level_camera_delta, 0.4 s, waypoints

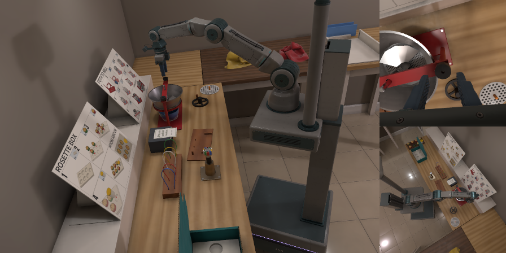R -244 754 1621, 1 100 0, 16 0 99, 42. Base. Camera 995, -7 58 81, 99 13 0

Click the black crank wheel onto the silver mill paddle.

R534500504512451499500 B500500500
